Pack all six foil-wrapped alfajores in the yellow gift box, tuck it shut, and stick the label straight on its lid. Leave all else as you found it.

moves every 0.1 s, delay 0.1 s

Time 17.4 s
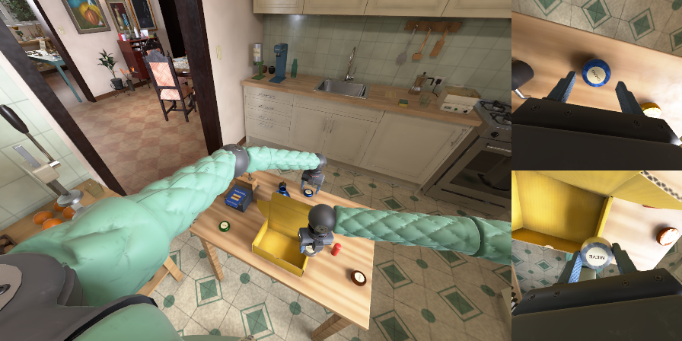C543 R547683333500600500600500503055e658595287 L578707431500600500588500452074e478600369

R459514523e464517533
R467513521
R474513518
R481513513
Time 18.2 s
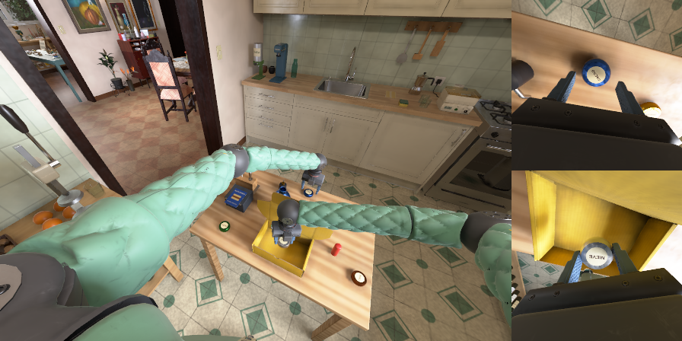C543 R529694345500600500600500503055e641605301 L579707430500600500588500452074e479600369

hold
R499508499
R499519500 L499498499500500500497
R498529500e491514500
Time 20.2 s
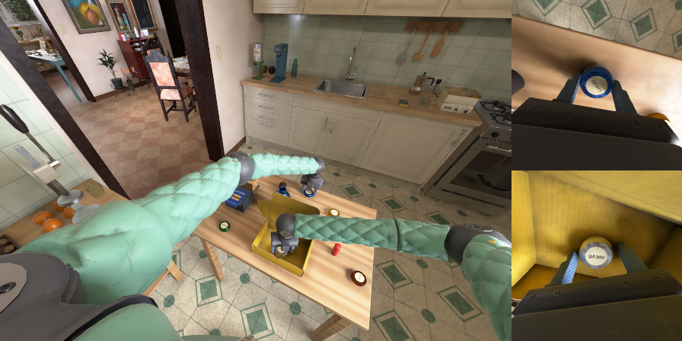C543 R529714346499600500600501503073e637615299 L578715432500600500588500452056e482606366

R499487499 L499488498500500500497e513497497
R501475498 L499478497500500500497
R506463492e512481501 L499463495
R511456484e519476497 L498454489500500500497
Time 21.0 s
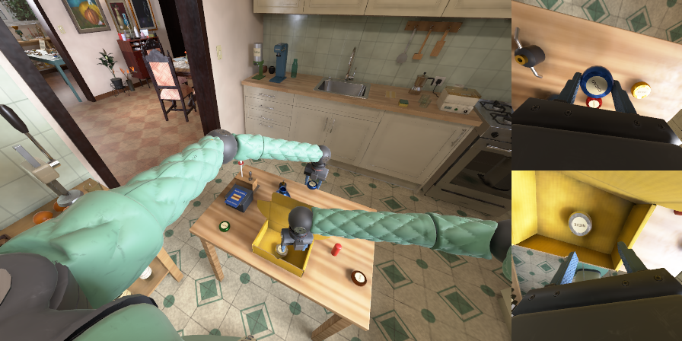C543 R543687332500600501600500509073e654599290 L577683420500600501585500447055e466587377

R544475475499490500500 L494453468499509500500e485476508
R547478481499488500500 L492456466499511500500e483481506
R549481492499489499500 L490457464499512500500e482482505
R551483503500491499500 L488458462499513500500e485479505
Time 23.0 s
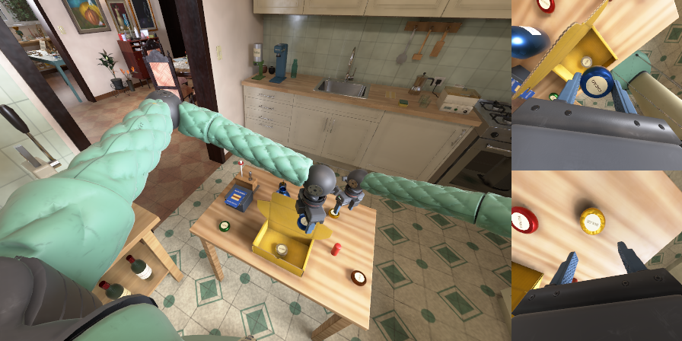C543 R607699390499600500596501528073e661588288 L542652336500600501508501400055e429565382

R493522516 L495553494499506500500e504532497
R494517510 L497552499e505530496
R496510504 L499550504500501500500e505529496
L500546505e505530495
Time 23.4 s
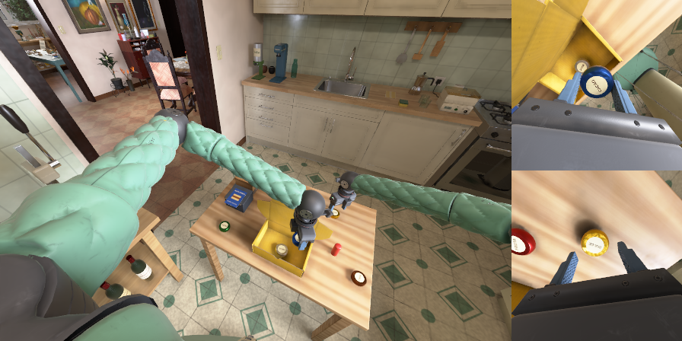C543 R606707395500600500596500528073e655593292 L541678336500600500503500400055e431577380

L501539505e505524496
L501533505
L500526504
L500521502
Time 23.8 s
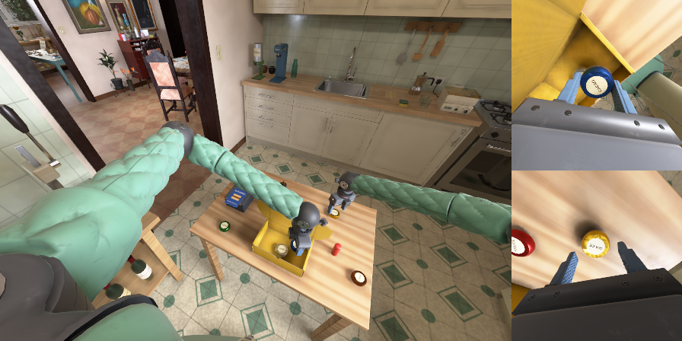C543 R606707395500600500596500528073e655593292 L541692338500600500503500400055e433586379

L500510501
hold
hold
hold
hold
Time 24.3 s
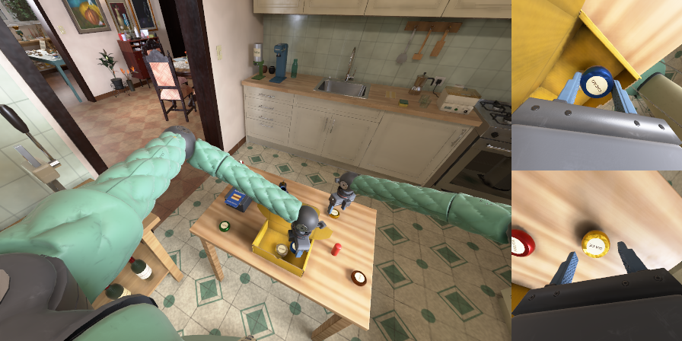C543 R606707395500600500596500528073e655593292 L542693338500600500503500400055e433588378

hold
L498498498
L498497498
hold
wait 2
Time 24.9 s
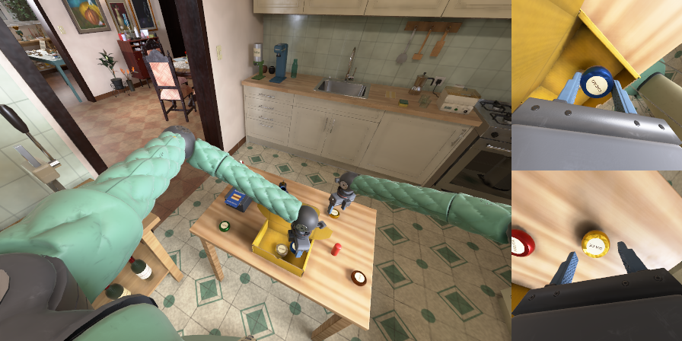C543 R606707395500600500596500528073e655593292 L542693338500600500503500400055e433588378

L499509499
R499499499500500500497 L499520500
R498504500 L499529500e507516496
R498509501 L499532500
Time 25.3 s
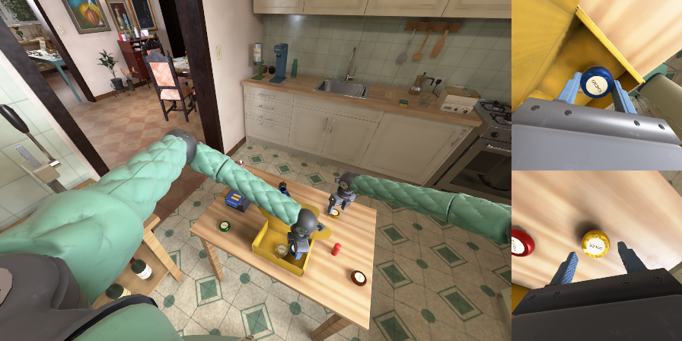C543 R605708395500600500596500528070e655594293 L542703339500600500503500400055e435592377

R498512500500500500497e487510510 L499531499
R498512500 L499526499
R498511500500500499497 L499517499
R499510498 L499512499
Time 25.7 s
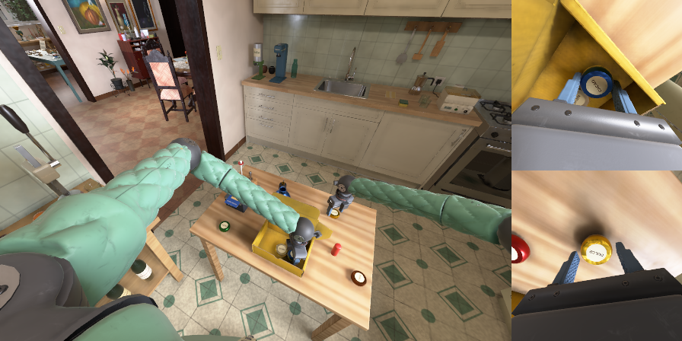C543 R605714395500600500596500528064e652596294 L542713338500600500503500400055e436599375

R499505498500500500497 L499505499
L499501499500500500518
R499498500500500500497
hold
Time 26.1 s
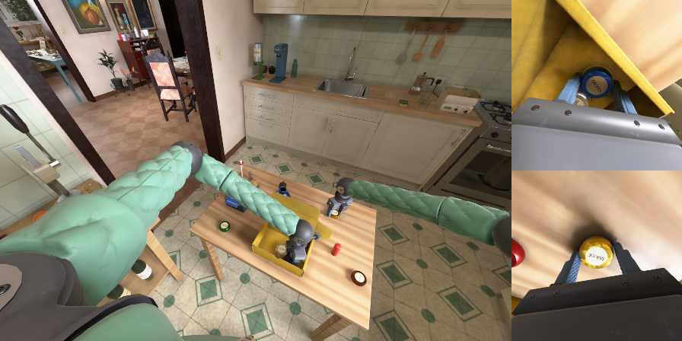C543 R605715395500600500596500528058e652598294 L542715338500600500503500400063e437600375

R499498499500500500497
hold
R499498499501500500497
hold
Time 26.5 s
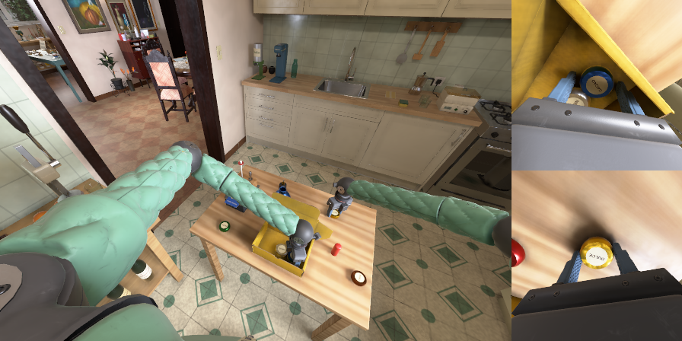C543 R605715395499600500596500528057e652598294 L542715338500600500503500400073e437600375

R499498499500500499497
R499498499500500499497 L499497499
R499498500500500500497 L498488499
L498476499501502499500
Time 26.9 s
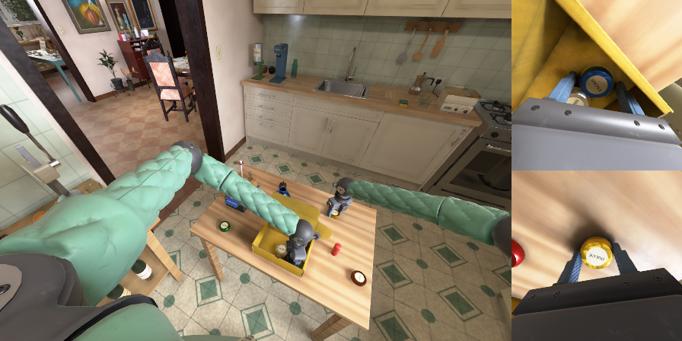C543 R605715395500600500596500528056e652598294 L542713338500600500503500400073e436599375

R499498499500500500497 L497461499501507499500e497475508
L495451499500512500500e497466510
L493446498500515501500e495462510
L491445497500517500500e492459509
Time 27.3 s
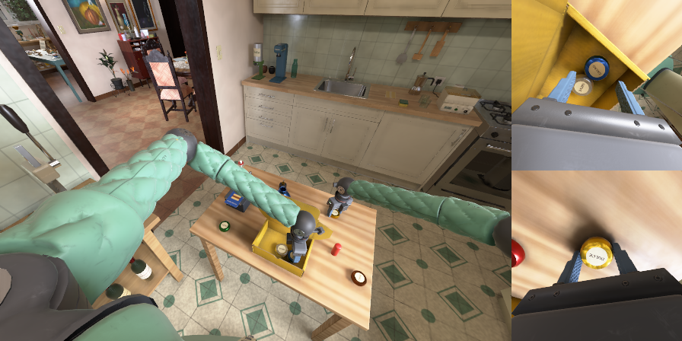C543 R605715395500600500596500528055e652598294 L540691338500600501485501401073e433586379

L489445497500520500500
L488444498499522500500
L488445499499523501500
L490445501500524500500e488456503
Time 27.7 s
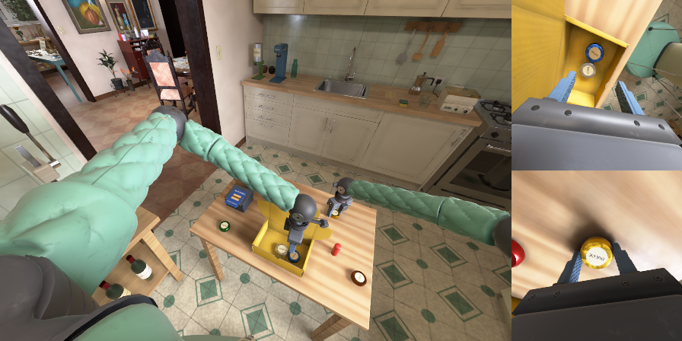C543 R605715395500600500596500528055e652598294 L536671337500600500457500410073e428568382

L493446505500525500500
R499497499 L498447509500525501500
R499490499 L508451516500526501500
R500479499 L517457523500526500500
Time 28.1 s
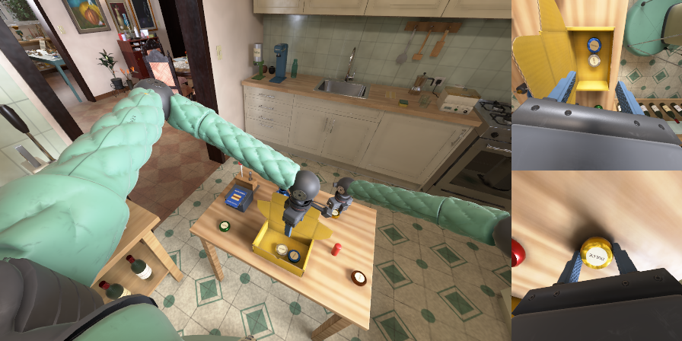C543 R605714395500600500596500528055e653597294 L536649342500600500427500432073e425550382

R500465498e505485502 L525465530500527500500e513477501
R500454496e508479500 L531474534500527500500e521484500
R501447493e511477496 L534486536500526500500e525496501
R502447489e513477493 L534495538500525500500e527505502
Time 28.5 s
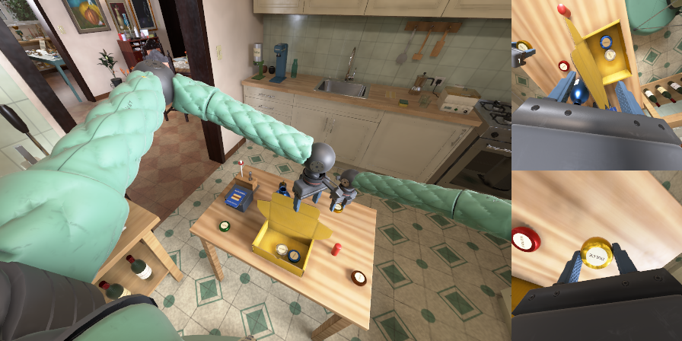C543 R606697393500600500596500528055e659587291 L548638356500600499406500466073e432541382

R502447485e514476491 L532506539500524500500e528513502
R501447480 L529515540501523499500e529517502
R501450475 L523525538501521499500
R500453471 L517533535501520499500
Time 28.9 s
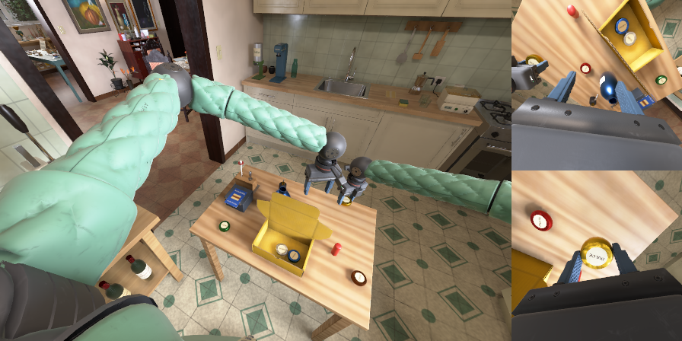C543 R606674385500600501596500528055e668575282 L562643373500600499400500499073e442545382

R498456466499501500500 L510540531500517499500
R495459462499504500500e515482479 L506546527501515500500e519534500
R489465459499508500500e513485480 L502549523501511500500e519534499
R484469458500512500500e511489483 L500550518501506499500e517536497
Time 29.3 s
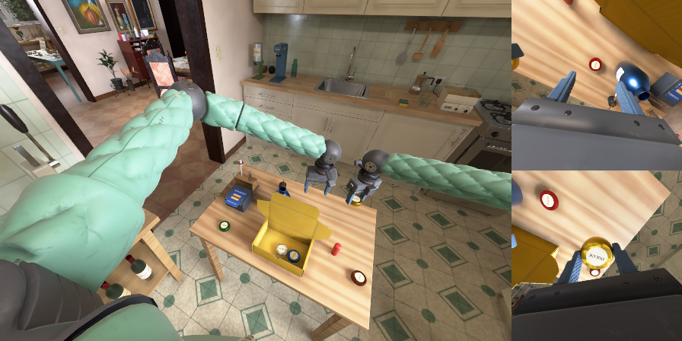C543 R604658370500600500597500522055e675567271 L566662385499600499402500521073e448558383

R477475456500515500500 L498554515e516538497
R471479457499517500500 L498553512
R464486461499519500500 L497550509
R458490464499521500500 L497549506
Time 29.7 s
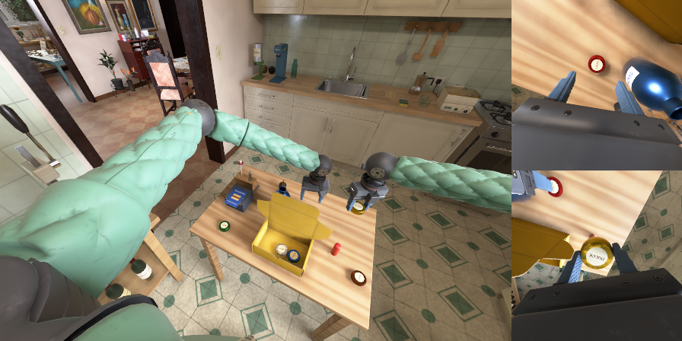C542 R593649353500600501600500498055e679565265 L565685391500600499403500523073e452572382

R454495468499522501500e492507514 L498539504e515530494
R453498472500522500500 L498528502e515521495
R450500474500524500500 L498523500
R449503477500525500500 L498522499
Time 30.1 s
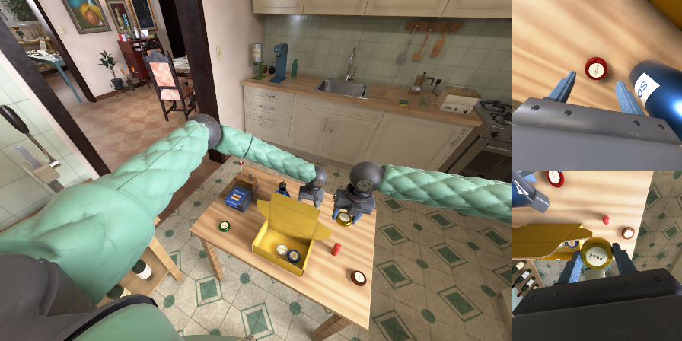C542 R573649341500600501594500465055e675568272 L565700393500600499403500523073e455580380

R448506481499525501500 L499519500
R449509486500524501500e474521534 L499516500500500500500
R447512488500525500500e471522537 L499510499
R448514492500525500500
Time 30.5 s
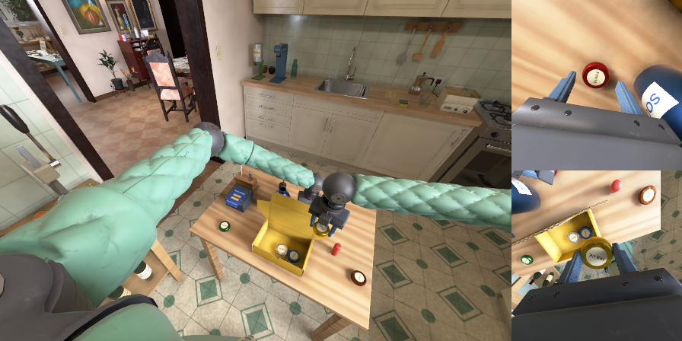C542 R552653334500600500574500433055e665577286 L565707393500600499403500523073e457586378

R449518497500525500500 L499498499
R451522503500525500500
R456526510500523500500e463532528
R460529516500522500500e464530524
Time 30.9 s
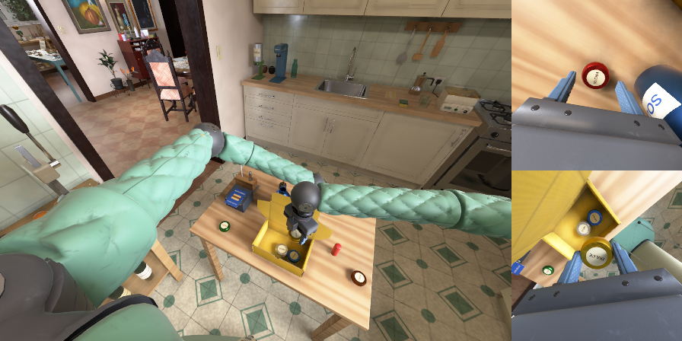C543 R529664337501600499542499409055e650590300 L566707393500600500403500523073e458585378

R465532521501521501500e466531518
R471535524501519501500e469531513
R478537525501517500500e473529509
R485536523500514500500e477525506
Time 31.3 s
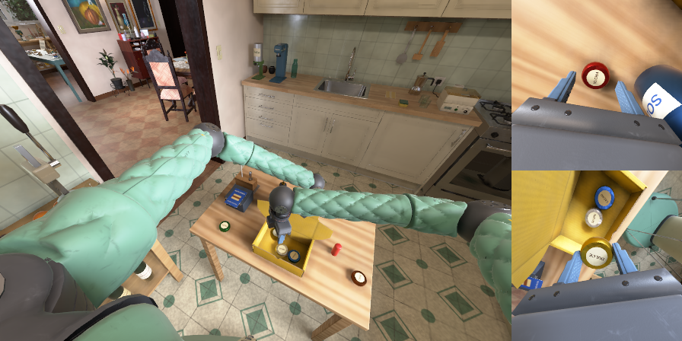C543 R519678346500600500518500402055e636603307 L566707393500600499403500523073e458585378

R491532518501511500500
R495526513501508500500
R498515506
R500504502501501500500
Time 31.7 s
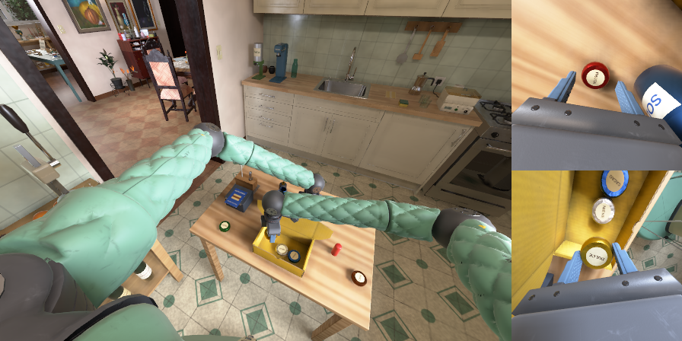C543 R516690352500600500506500400055e631610307 L566707392500600499403500523073e458585378

hold
hold
hold
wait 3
R500506500500502500500
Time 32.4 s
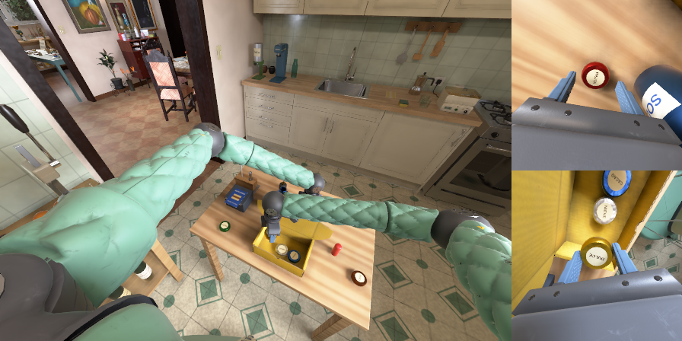C543 R516690352500600500506500400055e631610307 L566707393500600499403500523073e458585378

R500512501500503500500
R500510500 L500499499
R500503500500501500500
hold
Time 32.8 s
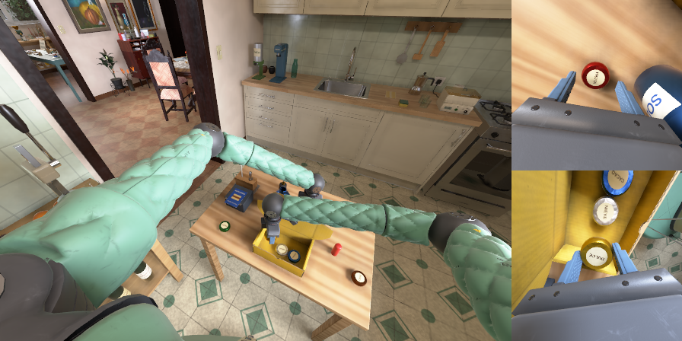C543 R516694353500600500503500400055e630613306 L566707393500600499403500523073e458585378

hold
R499507499e497502501
R499518498e494508499 L500499499500500500497
R499529498e492514497 L500504500
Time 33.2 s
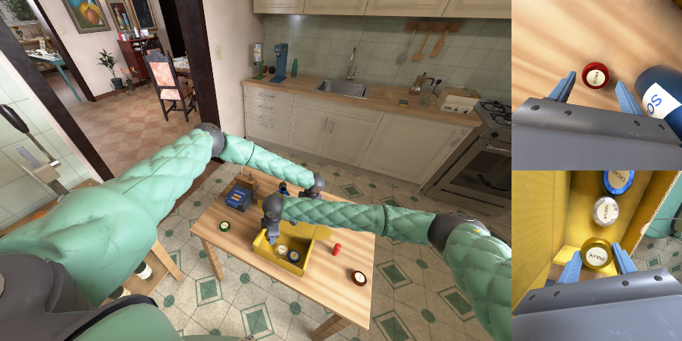C543 R516698353500600500503500400055e629614306 L566707393500600499403500523072e458586378

R498533498e491517496 L501509501500500500497
R499530498e492516496 L501512501500500500497
R500523499e493512497 L500512500501500500497
R500516499 L500511499501500500497
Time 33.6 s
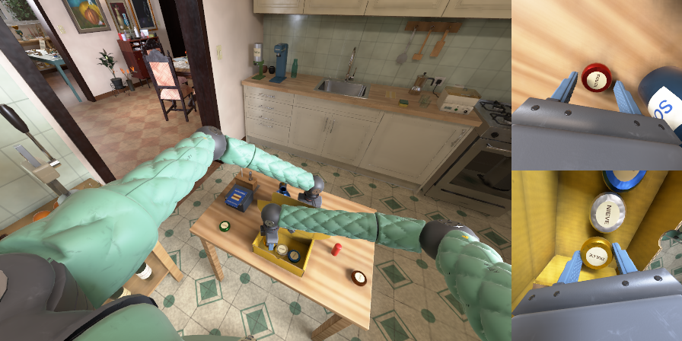C543 R516711352500600500503500400055e626620304 L566712393500600500403500523066e460589377

R500511499 L500509499500500500497
R500506499 L499505499500500500497
R500501499500500500518 L499501499500500500497
L499499499500500500497
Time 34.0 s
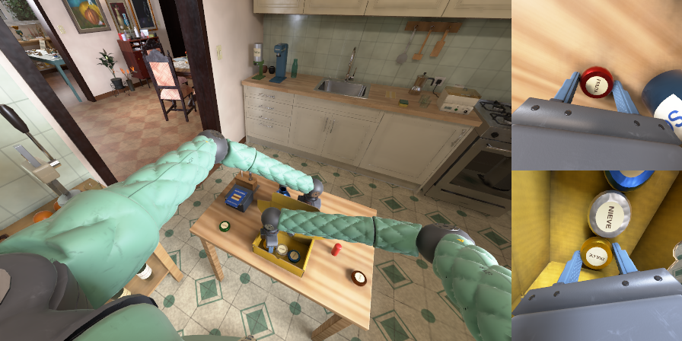C543 R516714352500600500503500400055e626622303 L566715393500600499403500523058e461591376

L500498499500500500497
L500498499500500500497
hold
L499498499500500500497
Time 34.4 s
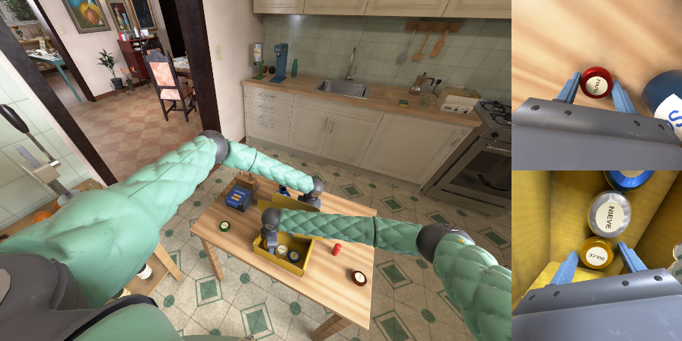C543 R516714352500600500503500400073e626622303 L566715393500600499403500523057e461591376

L499498499501500500497
L500498499501500500497
R499497499 L500497499500500500497
R499487499500499500500 L500489499
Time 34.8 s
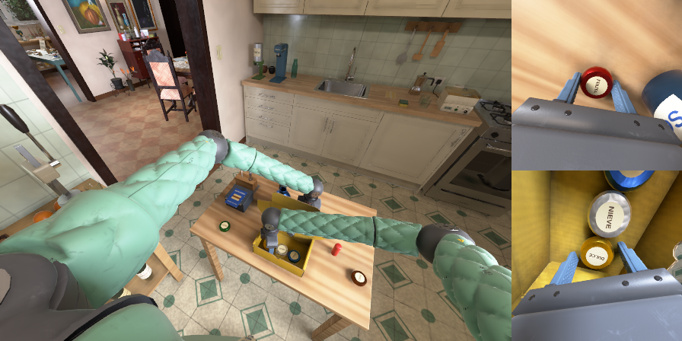C543 R516714352500600500503500400073e626622303 L566715393500600500403500523056e461591376

R501475498500498500500 L499478499500500500497e501492502
R506463494500493500500e513479505 L499464497e498482505
R512455489500486500500e520471504 L500452495e495476506
R520455480500481500500e528468498 L501445492e493474506
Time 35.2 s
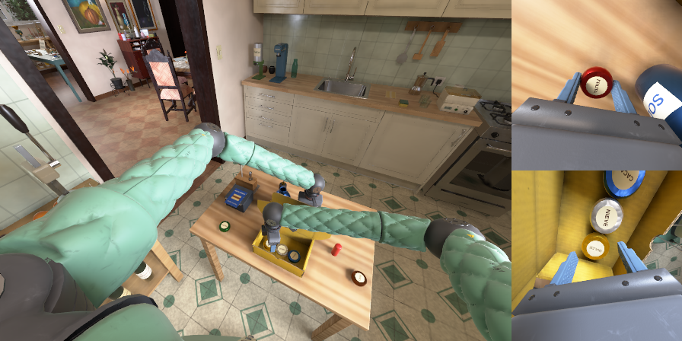C543 R519700350500600500514500401073e632613304 L566701392500600500403500523056e457582379

R529463474500479500500e533469490 L500445489e492474506
R536471470500475500500e538470484 L499445487e492473505
R540479469500473500500e538472479 L498447484e493474504
R544487471499472499500e539473475 L497446483e491474503
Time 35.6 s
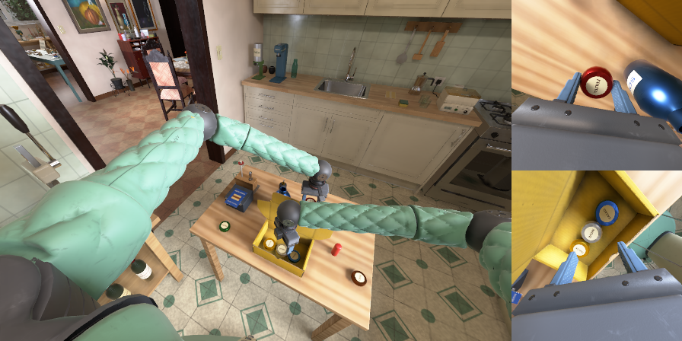C543 R533687338500600501548501412073e648600298 L566678387500600500403500523056e452567382

R546493476499472499500e536475473 L495447481500499500500e491474503
R547500483500472500500e534476472 L492449478499497500500e490475501
R550506488500472500500e531477471 L490449476499494500500e488475501
R550510489499472499500e528480471 L487452473500492500500e487477500
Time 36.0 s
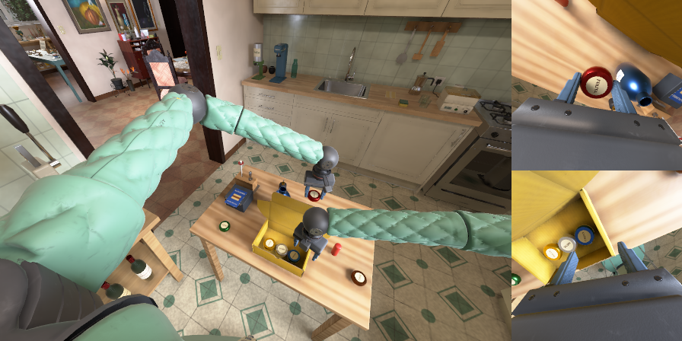C543 R553687331500600501579501439073e662589285 L563657379500600500402500519056e445554383

R551511488499472499500e527481469 L482455470500490500500e483478499
R551511487500472500500e525482468 L476461467499489500500e480481499
R551510486500474500500e523483467 L472467464499488500500
R551511485500476499500e521483468 L469477461499487500500
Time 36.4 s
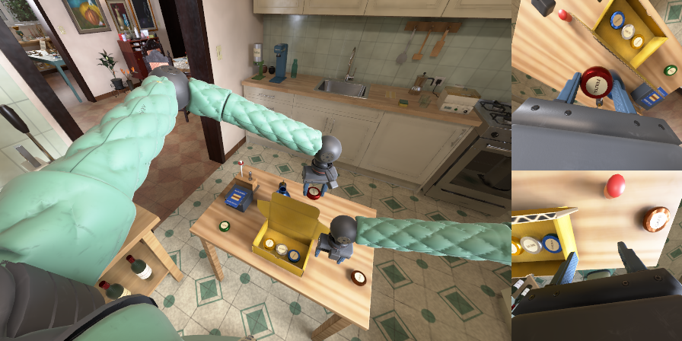C542 R578693325499600500598501480073e674581270 L552639363501600500400501501056e435543383

R550511485500479499500 L467489459500486501500
R547513485500484499500 L469507459500486501500
R544515486500488500500 L475524461499486500500
R536516488e508497480 L486539468499486500500e504528503
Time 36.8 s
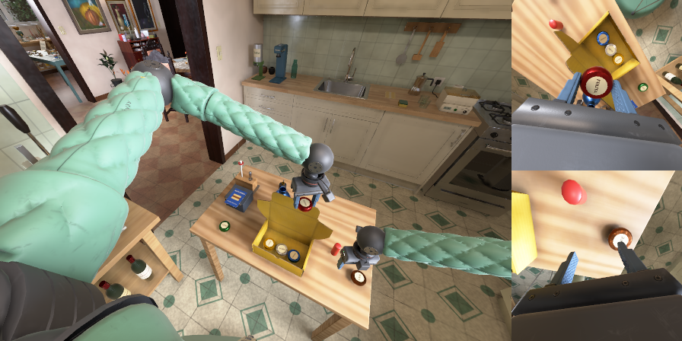C542 R596699320500600501600500501073e682577255 L542642349501600500402501482056e428544383

R529517490e502498493 L493548475499486500500e513533503
R518516494500500499500e501504495 L499550483500487500500
R511514496 L501552488500488500500
R504508497 L502550491500489500500
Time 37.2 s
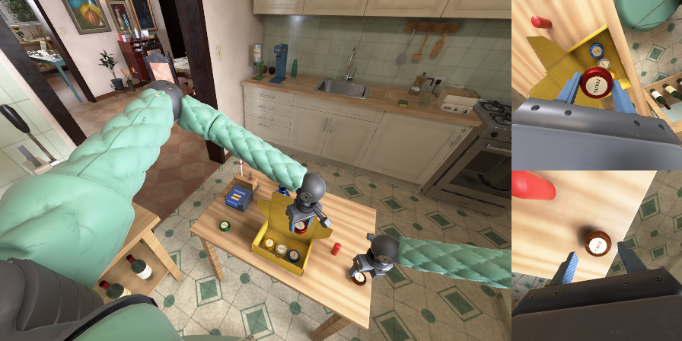C542 R606707316500600500600500502073e683577250 L541667340500600500408500461056e433559383

L501549493500490500500
L500542495500492500500
L499535496500494500500
L500528498500496499500
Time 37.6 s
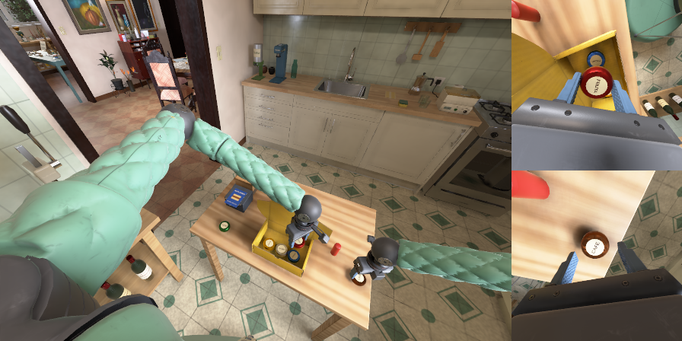C542 R606707316500600500600500502073e683578250 L541684339500600499412499452056e436574382

L500523499501497499500e506516498
L499519500501497500500
L499516499500498500500
L499510498
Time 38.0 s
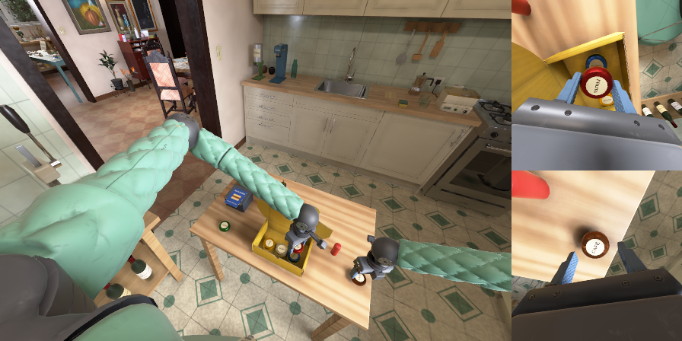C542 R606707316500600500600500502073e683577250 L541693339500600500415500448056e438580381

hold
hold
hold
L499498500500499500500
hold
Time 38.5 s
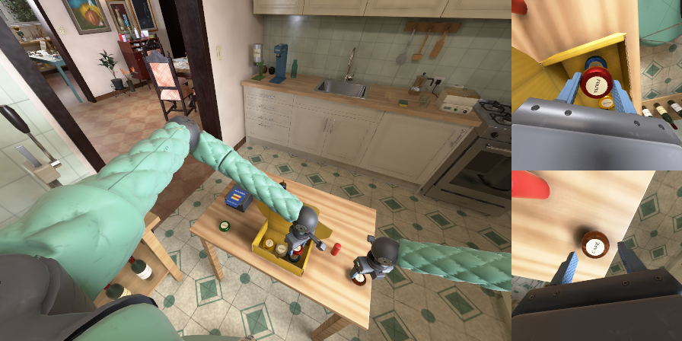C542 R606707316500600500600500502073e683577250 L542694339500600500415500448056e438580381

hold
hold
R497504500500500500497 L499510499
R496510500 L499522499
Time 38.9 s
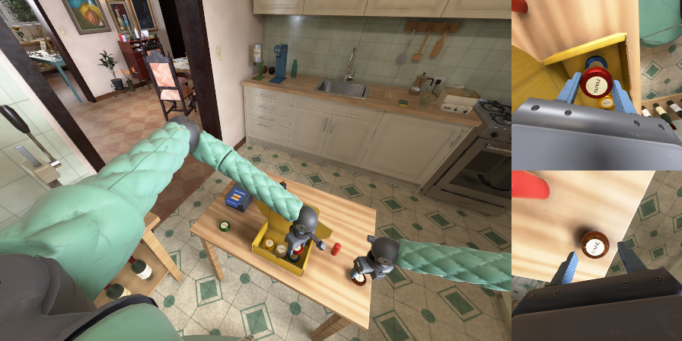C542 R606709317500600500600500502070e683578250 L542697339500600500415500447056e438581381

R497513499500500500497 L499529499
R498512499 L499528500
R499512499500500500497 L499522499e507513497
R499510499 L499516499
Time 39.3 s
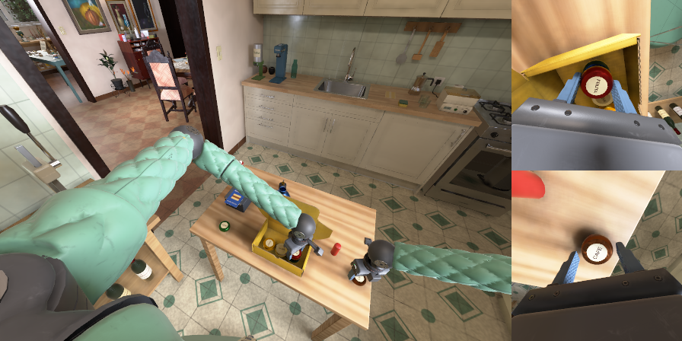C542 R605714316500600500600500502065e682582252 L542707339500600499415500447056e440589379

R499505499500500500497 L499507499
L499502499500500500518
R499498500500500500497
hold
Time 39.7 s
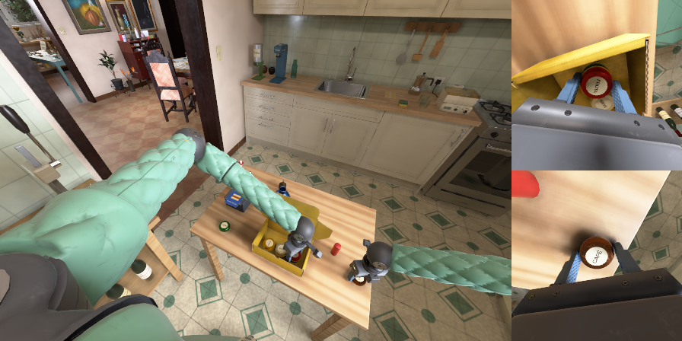C542 R605715316499600500600501502059e681582252 L542710339500600499415500447074e441590379

R499499499500500499497
R499499499
R499499499500500500497
hold
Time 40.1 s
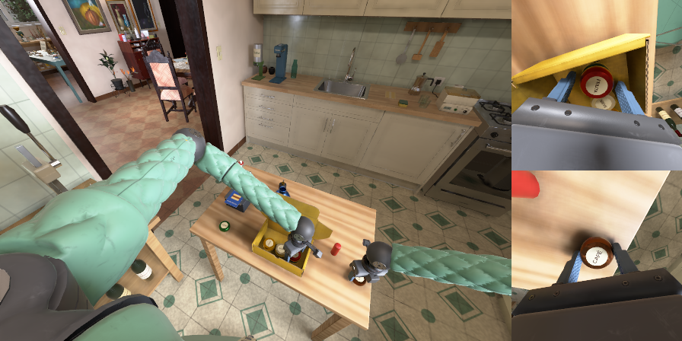C542 R605715316500600500600500502057e681583252 L542710339500600499415500447074e441590379

R499499499500500500497
R499497499500500500497 L499497499
R498489499500500500497 L498488499
R495479501500502500500e501491503 L496477501
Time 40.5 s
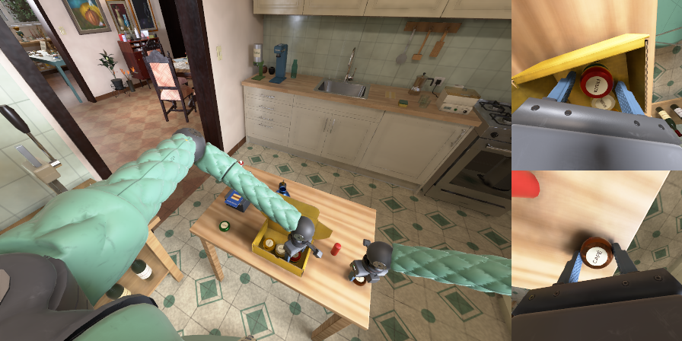C542 R605714316500600500600500502056e682582252 L542708339500600499415500447074e440589379

R485468504500508500497e500489507 L487468506
R473461508500513500500e496492514 L476465512
R462461510500518499500e493498520 L464472517
R456464511500521499500e489503526 L457480521
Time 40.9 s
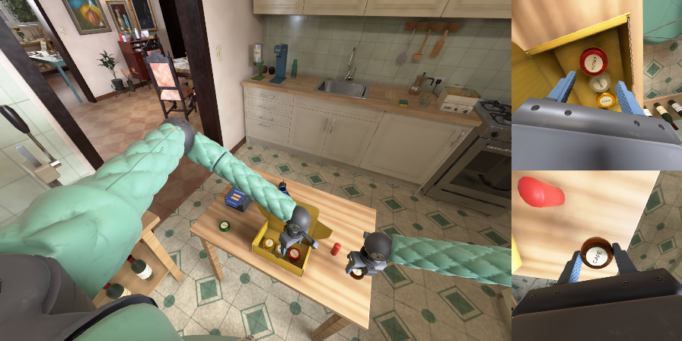C542 R595699320500600500599500485055e681578256 L533695344500600500415500447074e428579381

R452469510500524500500e487506529 L453487524500500500500
R451471509500526500500e485508531 L453491525
R449474507500528500500e481512534 L453494525
R449478507500528500500e478516535 L454496523
